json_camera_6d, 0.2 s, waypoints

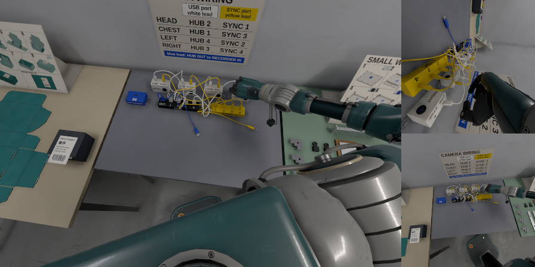R 172 -199 750, -3 -49 87, -100 -1 -4, 9, tips 17 30 107, 17 65 108, 6 43 75, -10 40 66, -21 39 60. Base. Head -18 65. Camera 741, 0 -41 -91
{"arm": {"position": [0.172, -0.199, 0.750], "rotation": [-0.026, 0.872, 0.489, -0.999, -0.009, -0.037], "gripper": 0.009, "thumb": [0.017, 0.030, 0.107], "index": [0.017, 0.065, 0.108], "middle": [0.006, 0.043, 0.075], "ring": [-0.010, 0.040, 0.066], "little": [-0.021, 0.039, 0.060]}, "base": [0.000, 0.000, 0.000], "head": [-0.316, 1.142]}

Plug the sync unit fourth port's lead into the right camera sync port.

{"arm": {"position": [0.174, -0.194, 0.747], "rotation": [0.007, 0.902, 0.433, -0.998, 0.030, -0.047], "gripper": 0.010, "thumb": [0.017, 0.030, 0.107], "index": [0.017, 0.064, 0.107], "middle": [0.007, 0.043, 0.075], "ring": [-0.010, 0.040, 0.065], "little": [-0.021, 0.039, 0.060]}, "base": [0.000, 0.000, 0.000], "head": [-0.316, 1.142]}
